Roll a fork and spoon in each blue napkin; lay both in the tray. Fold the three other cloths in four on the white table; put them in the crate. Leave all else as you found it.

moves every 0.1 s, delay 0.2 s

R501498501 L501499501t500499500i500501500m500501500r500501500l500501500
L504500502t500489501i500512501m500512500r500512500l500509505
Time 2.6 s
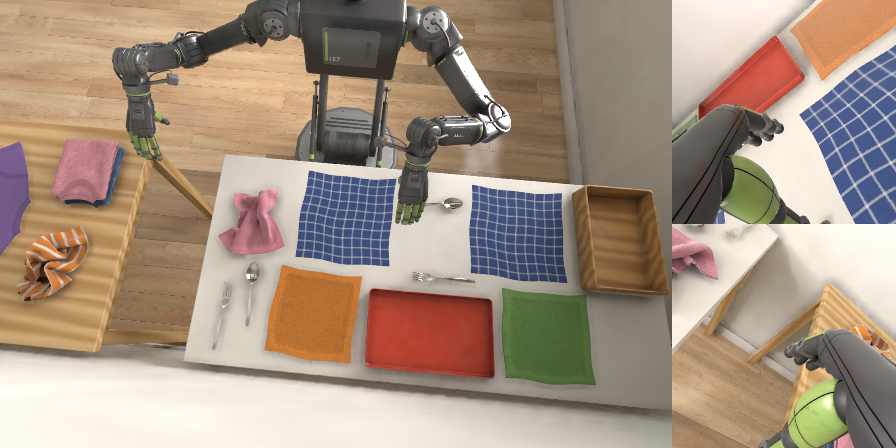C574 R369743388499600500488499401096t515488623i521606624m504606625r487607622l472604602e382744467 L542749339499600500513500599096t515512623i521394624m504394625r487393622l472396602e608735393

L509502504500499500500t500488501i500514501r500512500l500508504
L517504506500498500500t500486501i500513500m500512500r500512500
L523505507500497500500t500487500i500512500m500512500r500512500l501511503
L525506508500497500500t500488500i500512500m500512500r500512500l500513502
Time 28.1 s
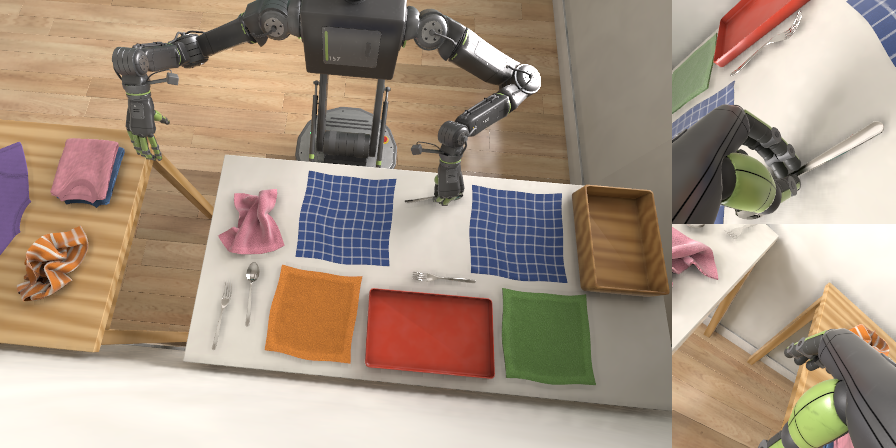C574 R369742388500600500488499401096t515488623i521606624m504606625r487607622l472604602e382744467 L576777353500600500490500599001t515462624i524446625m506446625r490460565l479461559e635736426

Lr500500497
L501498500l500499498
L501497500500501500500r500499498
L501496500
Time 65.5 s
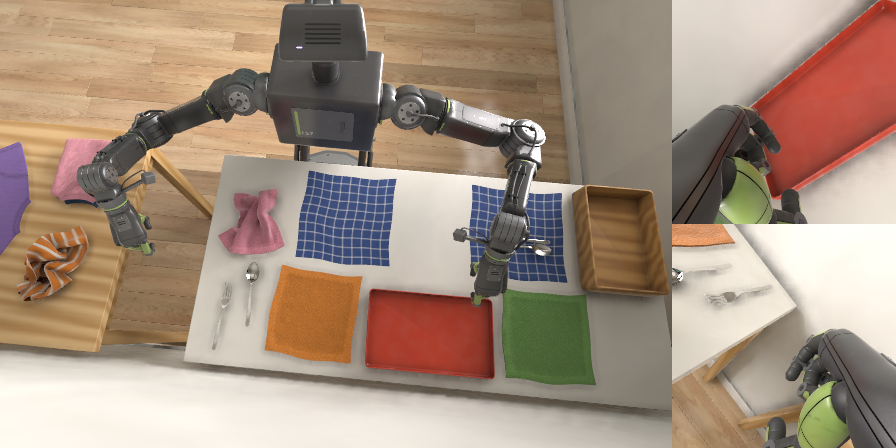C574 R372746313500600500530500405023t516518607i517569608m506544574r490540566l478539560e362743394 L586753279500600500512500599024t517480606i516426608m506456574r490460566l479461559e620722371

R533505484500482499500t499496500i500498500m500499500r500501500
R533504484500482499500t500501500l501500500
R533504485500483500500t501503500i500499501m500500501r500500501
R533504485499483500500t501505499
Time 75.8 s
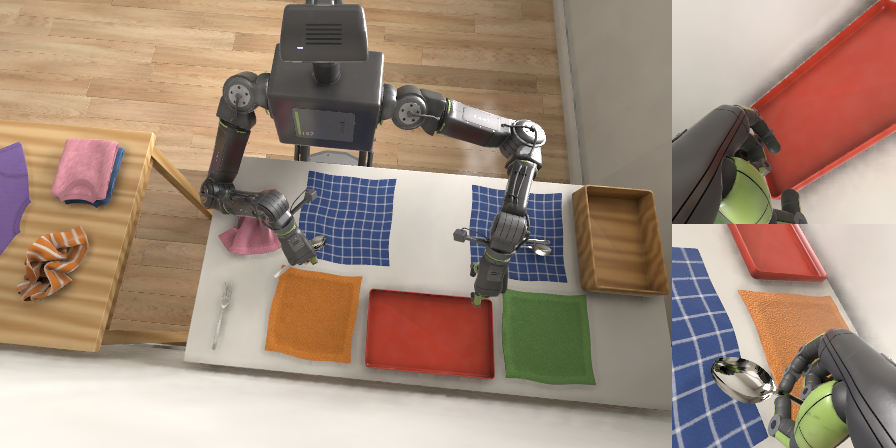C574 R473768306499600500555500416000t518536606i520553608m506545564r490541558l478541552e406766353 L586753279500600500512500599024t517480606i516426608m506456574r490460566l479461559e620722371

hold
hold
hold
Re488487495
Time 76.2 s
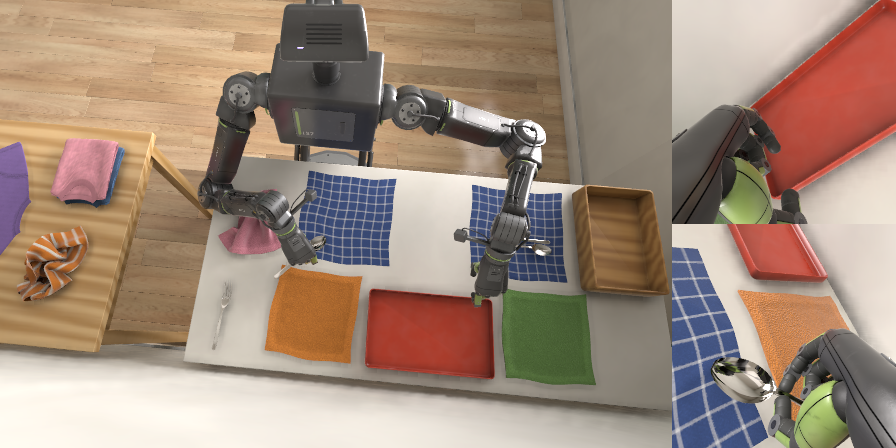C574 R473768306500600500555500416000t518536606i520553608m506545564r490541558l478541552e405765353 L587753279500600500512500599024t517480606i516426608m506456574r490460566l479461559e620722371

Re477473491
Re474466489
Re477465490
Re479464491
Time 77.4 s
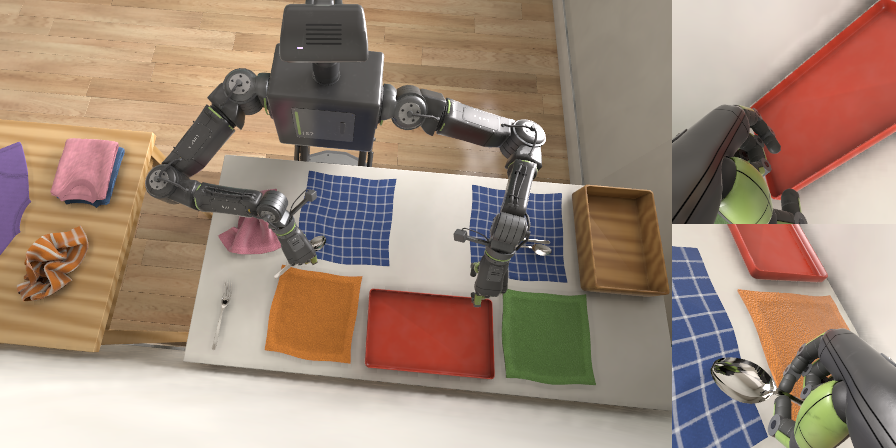C574 R473768306499600500555500416000t518536606i520553608m506545564r490541558l478541552e386728345 L587753279500600500512500599024t517480606i516426608m506456574r490460566l479461559e620722371

R504499504500503500500e504498496
R509500507500507500500
R515500510500510500500
R519500513500513500500
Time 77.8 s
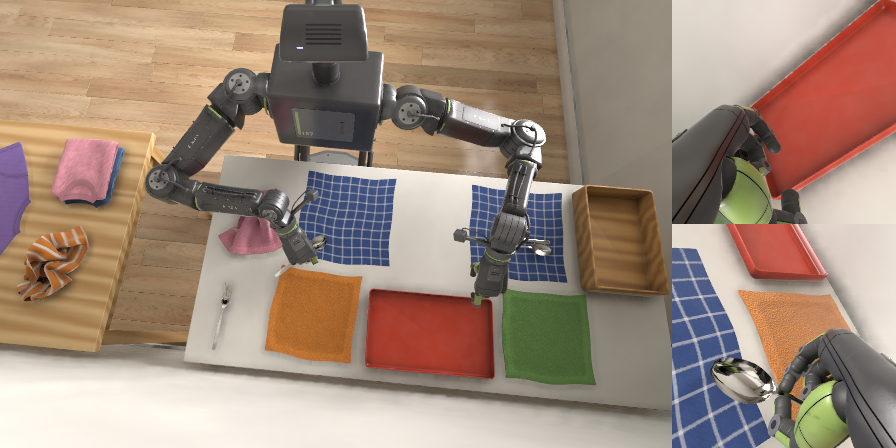C574 R474768307500600500552500415000t518536606i520553608m506545564r490541558l478541552e386726345 L586753279500600500512500599024t517480606i516426608m506456574r490460566l479461559e620722371

R520500514500514500500
R520500514499515500500
R520501514499515500500
R520501514500515500500
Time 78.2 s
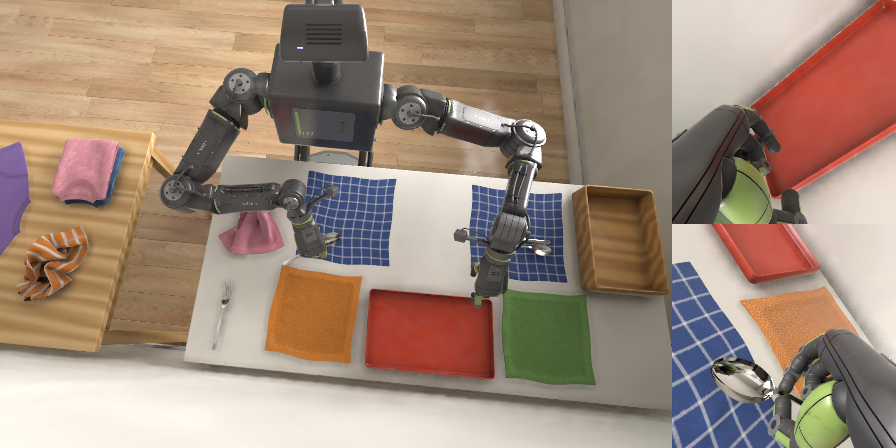C574 R483768311500600500535500406000t518536606i520553608m506545564r490541558l478541552e395728338 L587753279500600500512500599024t517480606i516426608m506456574r490460566l479461559e620722371

R520500515501515500500e538500486
R521500515500514500500e539494487
R520500514500514501500e539490488
R520501513500515500500e541490491
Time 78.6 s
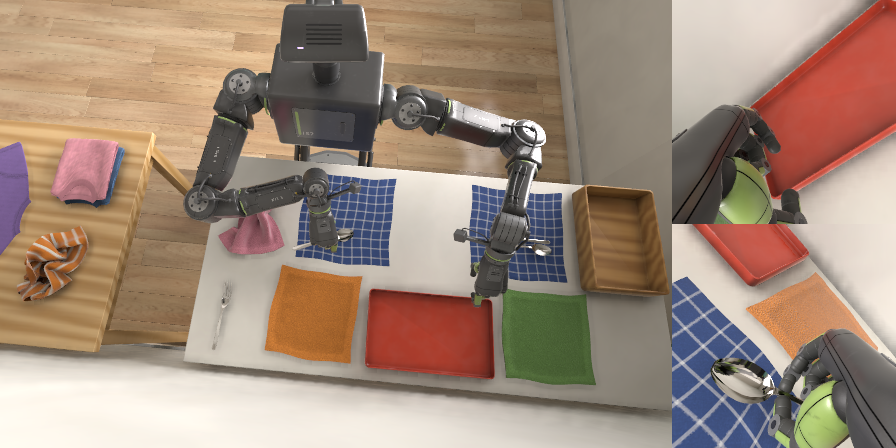C574 R492769317500600500513500401000t518536606i520553608m506545564r490541558l478541552e411730332 L587753279500600500512500599024t517480606i516426608m506456574r490460566l479461559e620722371

R518502512500515500500e537496494
R516503511500513500500e534503498
R515508511500510500500e529508500
R514512511500507500500t502504498r500501500
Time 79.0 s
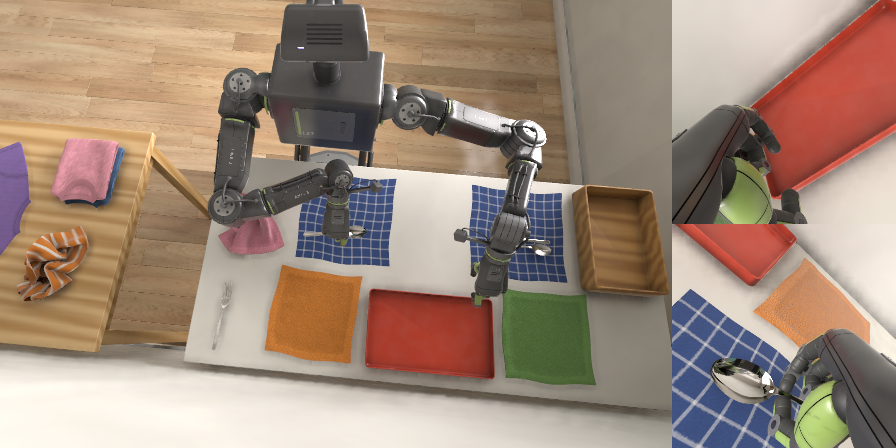C574 R502771322500600500489500401000t518536606i520553608m506545564r490541558l478541552e430728328 L587753279500600500512500599024t517480606i516426608m506456574r490460566l479461559e620722371

R510515508
R506515504
R501512502
R499509501
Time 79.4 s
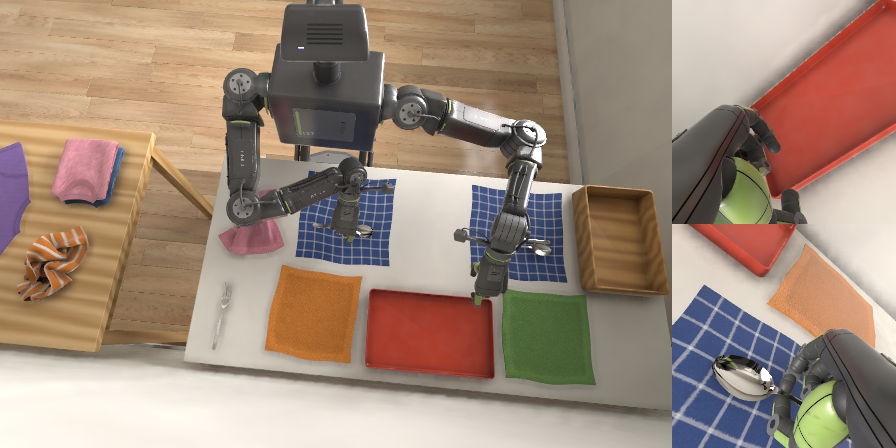C574 R506776325500600500483500401000t519536606i520553608m506545564r490542558l478541552e437731328 L587753279500600500512500599024t517480606i516426608m506456574r490460566l479461559e620722371

R499506501
R499505501
hold
hold
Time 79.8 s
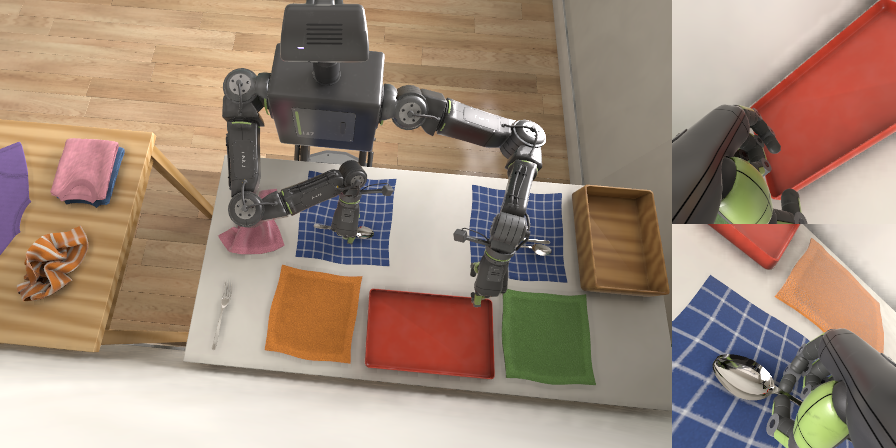C574 R506780325500600500483500401000t519536606i520553608m506545564r490542558l478541552e437733329 L586753279500600500512500599024t517480606i516426608m506456574r490460566l479461559e620722371

hold
Rt500502499i500498499
Rt500500501i500499500
Rt500498500i500502500
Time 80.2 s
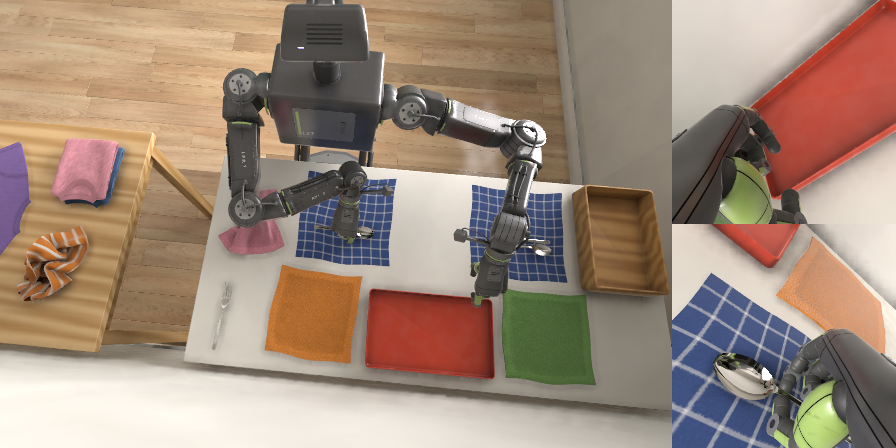C574 R506781325500600500483500401000t519536606i520553608m506545564r490542558l478541552e437734329 L587753279500600500512500599024t517480606i516426608m506456574r490460566l479461559e620722371

Rt500496501i500504500
Rt500493499i499511499m500499502r500500502l500500502
Rt499493502m500499505r500500503
Rt499498500m500500506r500500504l501498505
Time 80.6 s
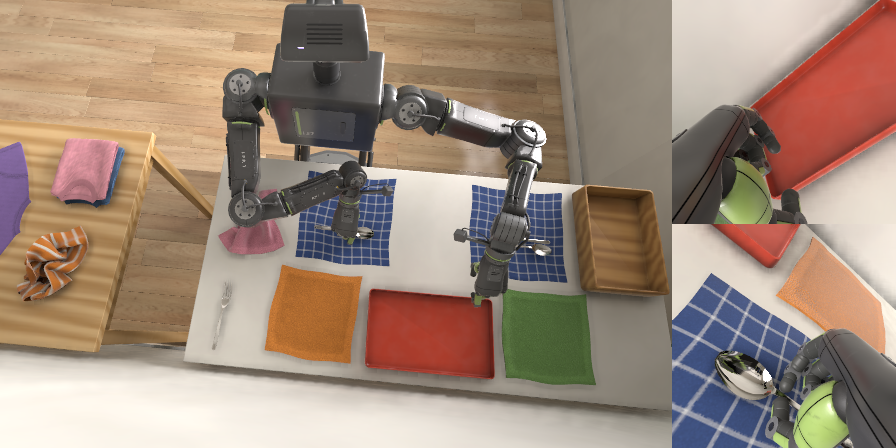C574 R506781325500600500483500401002t519533607i519556608m506545564r490542558l478541552e437734329 L587753279500600500512500599024t517480606i516426608m506456574r490460566l479461559e620722371

Rm500500506r500500504
Ri499500501m500500505r500500502l500500503
Rr500500502l500500502
Rr500500502l500500502
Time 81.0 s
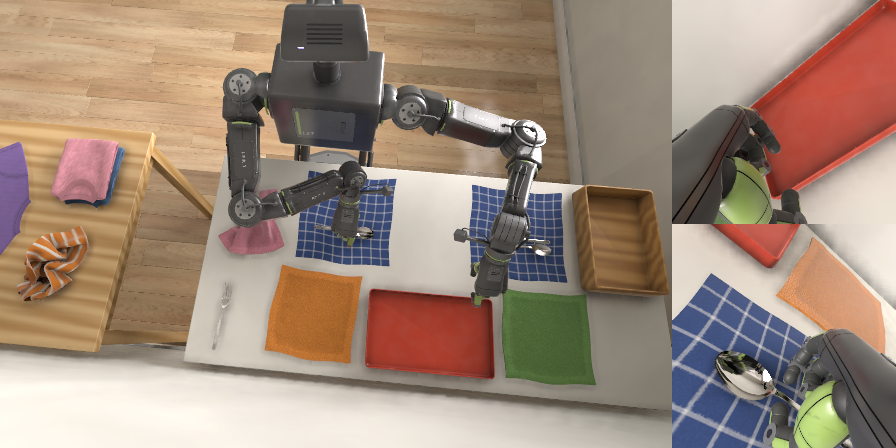C574 R506781325500600500483500401010t518529607i518565607m506544572r490542563l479539557e437734329 L587753279500600500512500599024t517480606i516426608m506456574r490460566l479461559e620722371

hold
R500498501r500499501
R500495501r500499501
R499494501
Rr500499501
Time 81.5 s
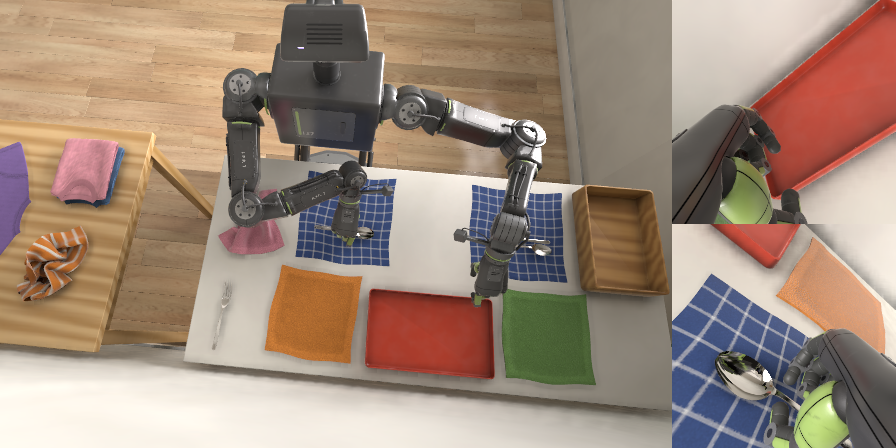C574 R507780325500600500483500401009t518530607i517565608m506544574r490541565l478539559e437733329 L587753279500600500512500599024t517480606i516426608m506456574r490460566l479461559e620722371

hold
hold
R499489501
R498477500e503479496
R493465497e495456492
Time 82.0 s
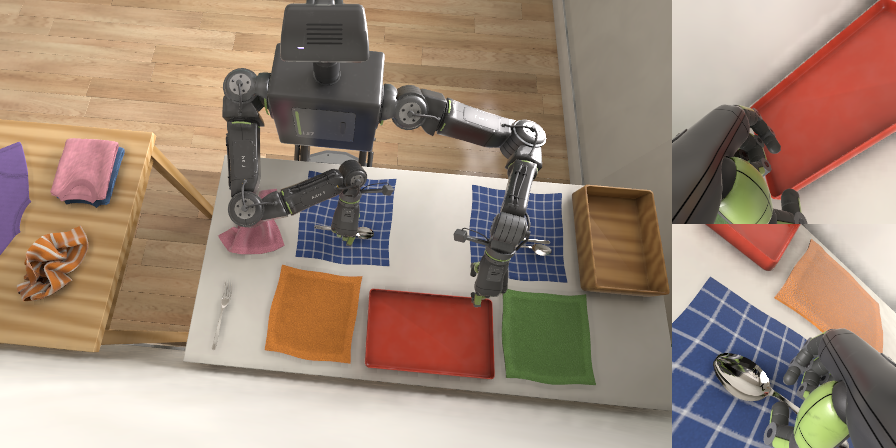C574 R506779325500600500483500401009t518530607i517565608m506544574r490540566l478539559e437733329 L587753279500600500512500599024t517480606i516426608m506456574r490460566l479461559e620722371

R487460493500502500500e489445493
R479468488500508500500e485450497 Le500500500
R473481485500514500500e484458501
R467491481500517500500e479464503
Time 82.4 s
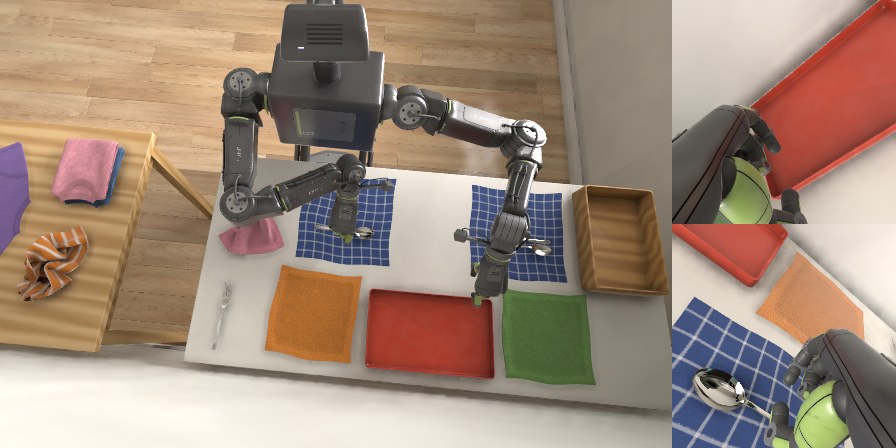C574 R504766323500600500482500402009t518530607i517565608m506544574r490540566l478539559e435718326 L587753279500600500512500599024t517480606i516426608m506456574r490460566l479461559e620722371

R462494478500518500500e477465506
R459496476500518500500e476468508
R458497476500519500500e475478508
R459496476500518500500e476490507
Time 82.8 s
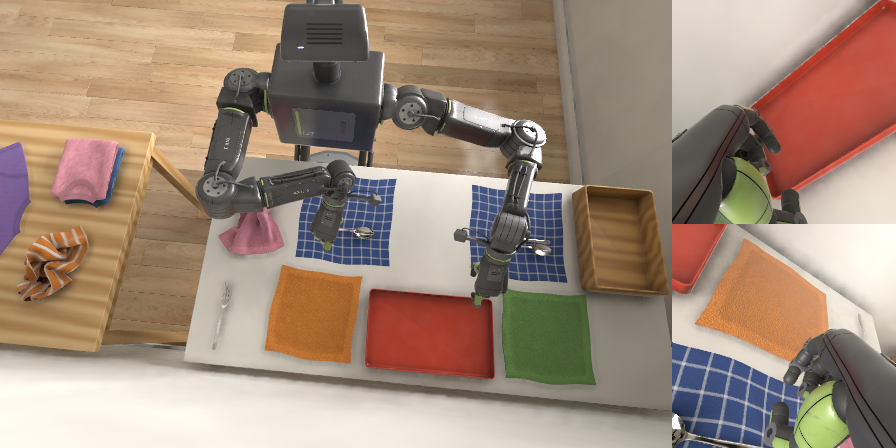C574 R490761315500600500460500408009t518530607i517565608m506544574r490540566l478539559e426701328 L587753279500600500512500599024t517480606i516426608m506456574r490460566l479461559e620722371

R458496475500518501500e477489508
R458497475500518501500e481486509
R459497476500518500500e481492508
R459497476500518500500e480498507
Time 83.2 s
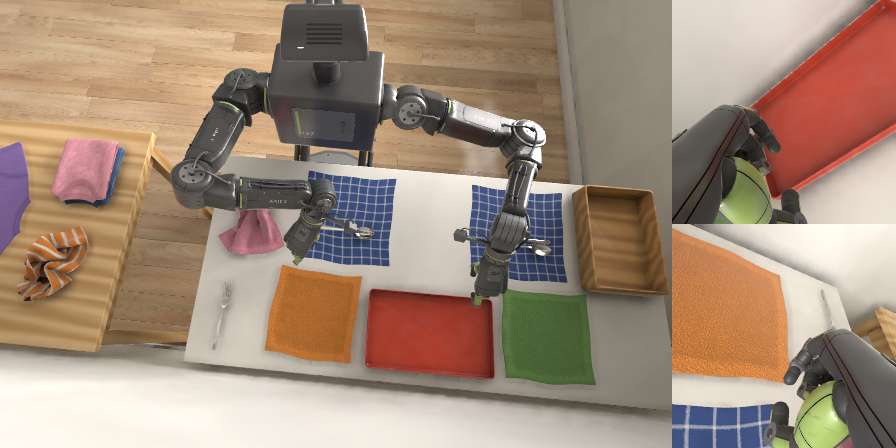C574 R472760305500600500437500423009t518530607i517565608m506544574r490540566l478539559e414694332 L586753279500600500512500599024t517480606i516426608m506456574r490460566l479461559e620722371

R458497476500518501500
R458497476500518501500
R459498476500518500500
R460500476500518500500
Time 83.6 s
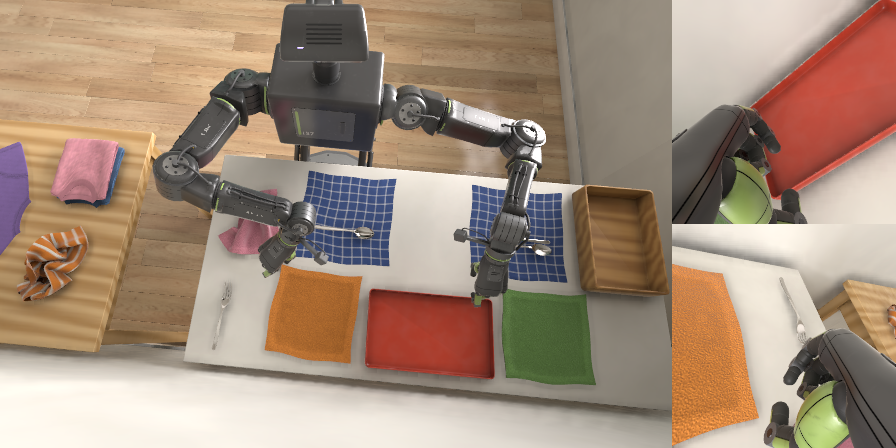C574 R454759295500600500418500443009t518530607i517565608m506544574r490540566l478539559e406692335 L587753279500600500512500599024t517480606i516426608m506456574r490460566l479461559e620722371

R462503478500518501500
R464505479499518501500
R467506480499518500500e501506498
R468507481499518500500
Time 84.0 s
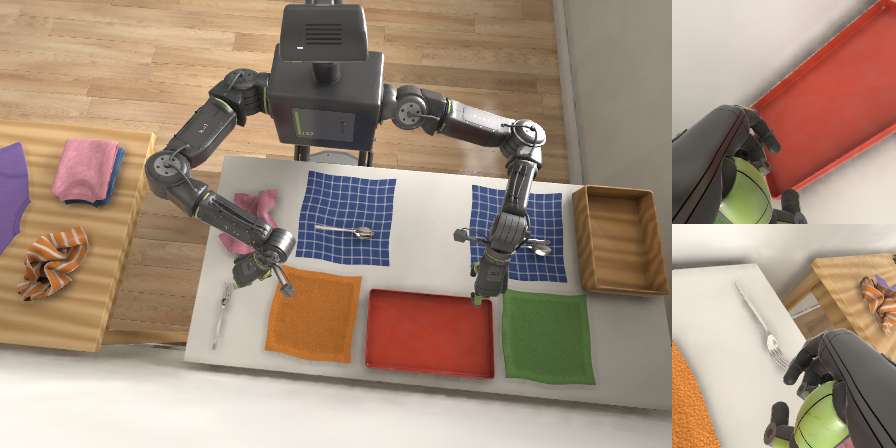C574 R435760283500600501405500470009t518530607i517565608m506544574r490540566l478539559e400696337 L587753279500600500512500599024t517480606i516426608m506456574r490460566l479461559e620722371

R469509481500518500500
R471510483500518500500
R473511484499518501500
R475514486499515501500
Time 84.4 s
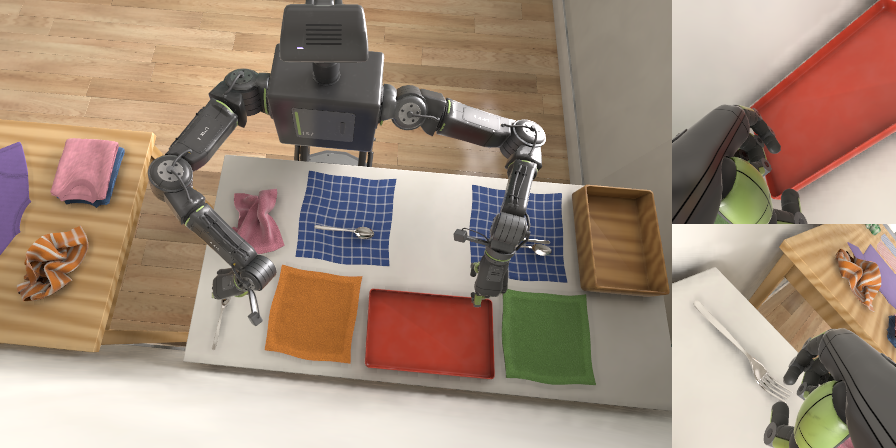C574 R423763276501600500400501493009t518530607i517565608m506544574r490540566l478539559e401699336 L587753279500600500512500599024t517480606i516426608m506456574r490460566l479461559e620722371

R478518488500511500500
R485521492500506500500
R494521497
R499514501
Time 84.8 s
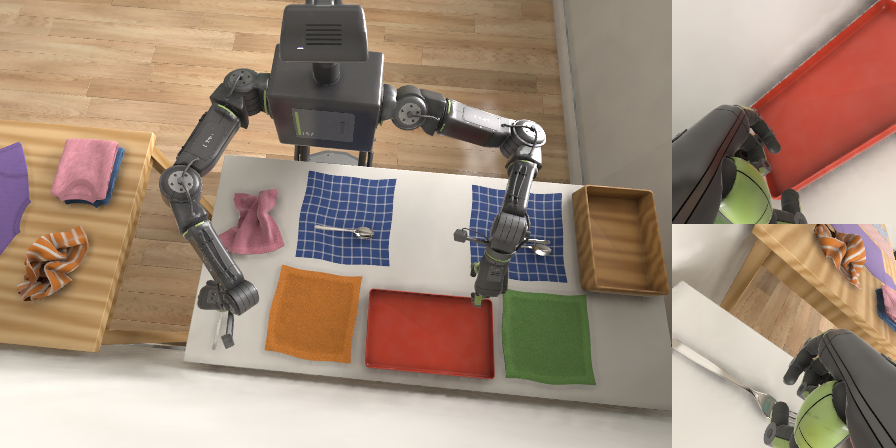C574 R412769270501600501401500516009t518530607i517565608m506544574r490540566l478539559e405706333 L587753279500600500512500599024t517480606i516426608m506456574r490460566l479461559e620722371

hold
hold
hold
R498501499i500499500
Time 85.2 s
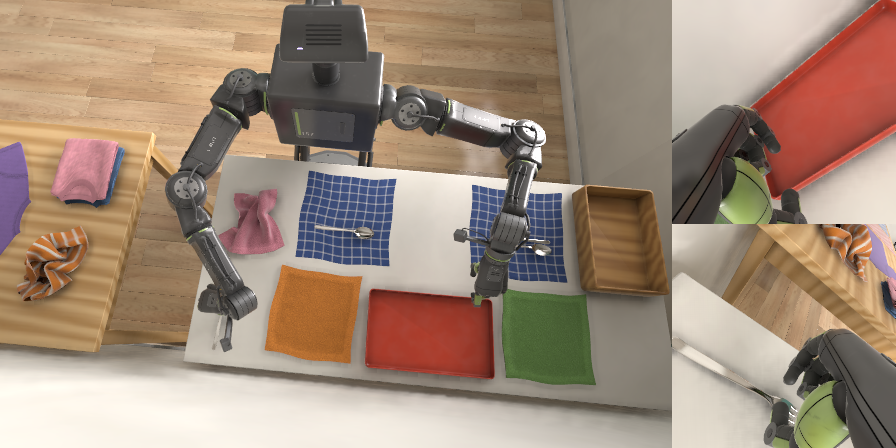C574 R411776269500600500401500517009t518530607i517565608m506544574r490540566l478539559e406710332 L587753279500600500512500599024t517480606i516426608m506456574r490460566l479461559e620722371

R497503498t500503499i501497499m500500499r500500499l501500499
R497506497t500500499i500499499m500500501r501500500l501500500
R498508497499499500500t500501500r500500501
R498510498r500500501
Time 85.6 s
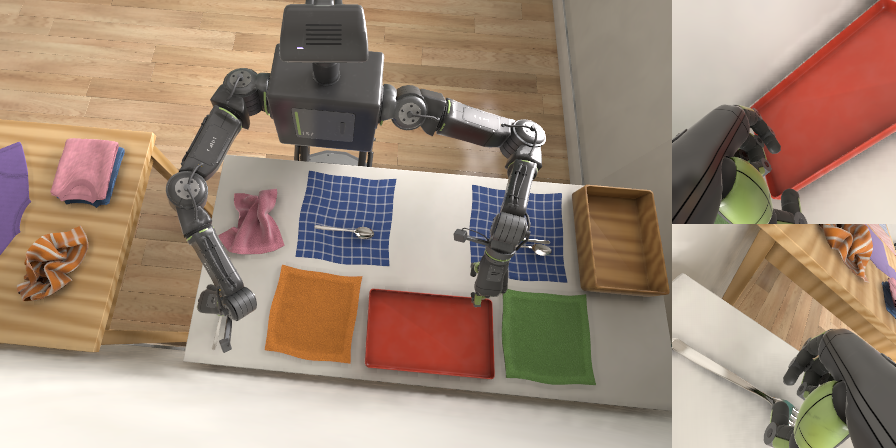C574 R410776268500600500401500517008t518530606i518564608m506544573r490540566l478539559e406710332 L587753279500600500512500599024t517480606i516426608m506456574r490460566l479461559e620722371

R498510499e505504498
R499508500
R499505501
hold
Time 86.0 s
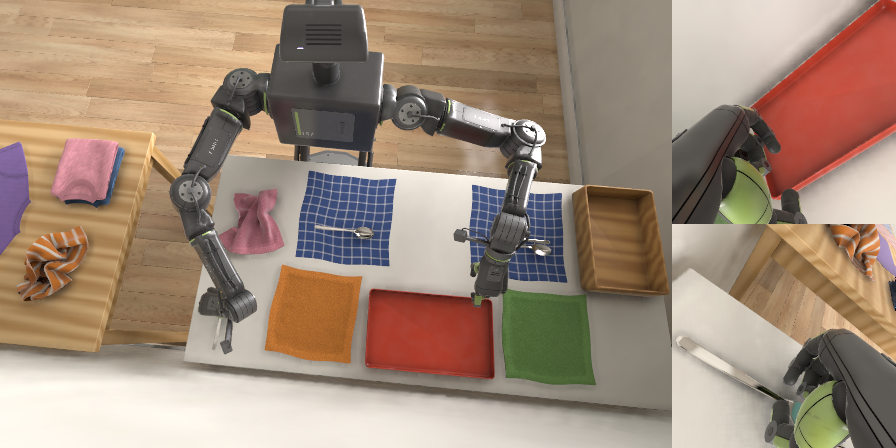C574 R410781267500600500401500516007t518531606i518564607m506543574r490540566l479539559e407712331 L587753279500600500512500599024t517480606i516426608m506456574r490460566l479461559e620722371

R499500501
hold
hold
R500500501t500505500i501496500
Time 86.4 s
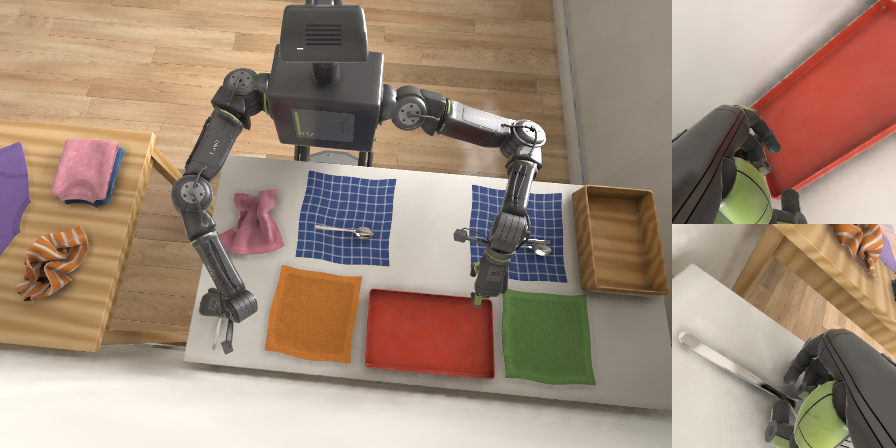C574 R410782267500600499401500516007t518531606i518564607m506543574r490540566l479539559e408713331 L587753279500600500512500599024t517480606i516426608m506456574r490460566l479461559e620722371

R500500502501500500500
Ri501496500
Ri500496500
Ri500496501
Rt500496500i500496500
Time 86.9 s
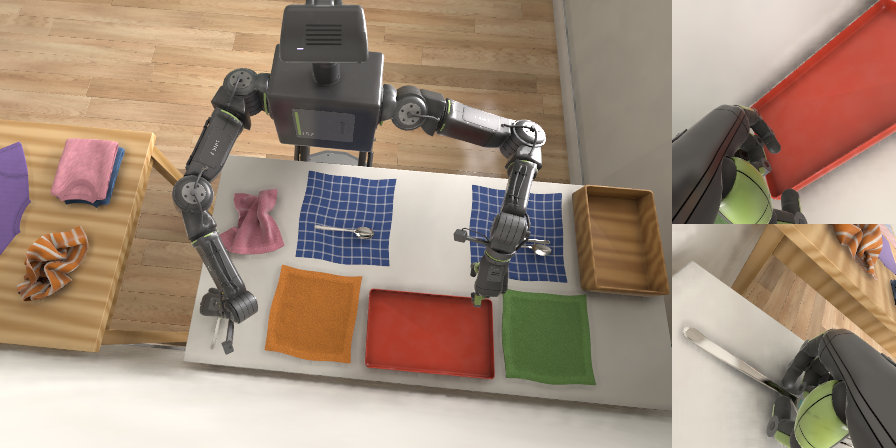C574 R410782267500600500401500516000t518536606i519559607m506543574r490540566l479539559e408713331 L587753279500600500512500599024t517480606i516426608m506456574r490460566l479461559e620722371

Ri501495500
Ri501495500
Rt500501499i500499499r500500499
Rt500505498i500498498m500500497r500500497l500500499
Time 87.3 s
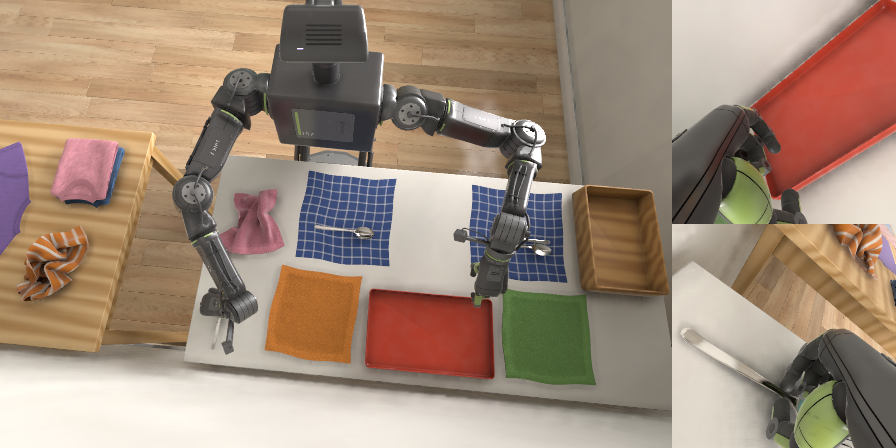C574 R410782267500600500401500516001t518533606i519554608m506543574r490540566l479539559e408713331 L587753279500600500512500599024t517480606i516426608m506456574r490460566l479461559e620722371

Rt500506498l500500497
Rt500504499i500497499m500500497r500500497
Rm500500497r500500497l501500498
R499498501499500500500t501503499i501496498m500500497r500500497l501500498
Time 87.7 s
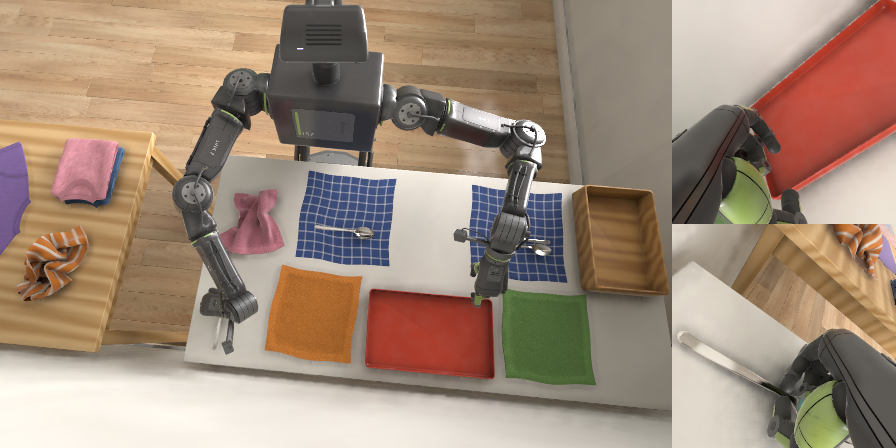C574 R410782267500600500401500516000t517535606i519553607m507544572r490540564l479540557e408713331 L587753279500600500512500599024t517480606i516426608m506456574r490460566l479461559e620722371

R499497501t501504499m500500497r500500497l500500498
R499495500m500500497r500500497l500500498
R499494501
R499492501m500500497r500501498l500501498
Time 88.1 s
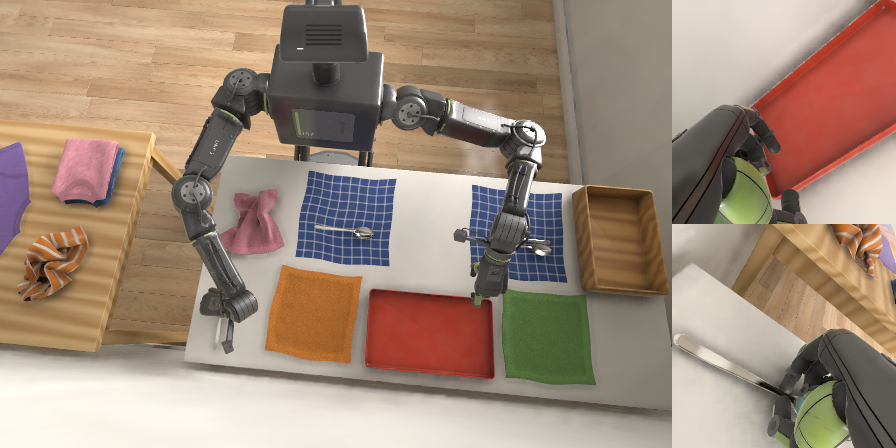C574 R410782267500600500401500516000t518535606i519553607m507544568r490540560l479540555e408713331 L587753279500600500512500599024t517480606i516426608m506456574r490460566l479461559e620722371

R499491501
R499490501
R499490501t500504498m500501499r499502499l500501499
R499489501
